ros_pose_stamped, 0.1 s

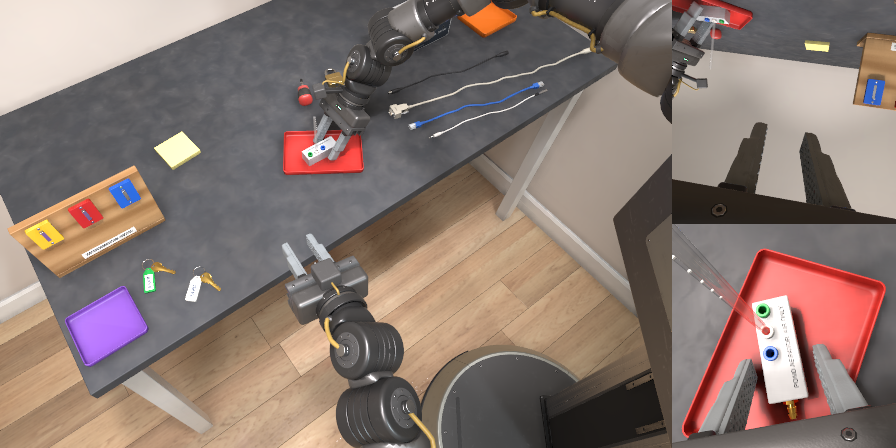R 576 -500 21, 40 33 -86, 63 -77 0, 51. L 584 -135 208, 52 -82 -24, 85 52 8, 30. Camera 502 226 888, 4 -52 -86, -100 -7 0
right_pose: {position: {x: 0.5764, y: -0.4997, z: 0.0211}, orientation: {x: -0.908, y: -0.323, z: -0.252, w: 0.090}}
right_gripper: {position: 0.0505}
left_pose: {position: {x: 0.5840, y: -0.1352, z: 0.2085}, orientation: {x: 0.407, y: 0.675, z: -0.272, w: 0.552}}
left_gripper: {position: 0.0305}

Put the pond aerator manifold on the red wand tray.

right_pose: {position: {x: 0.5746, y: -0.5011, z: 0.0268}, orientation: {x: -0.908, y: -0.323, z: -0.252, w: 0.090}}
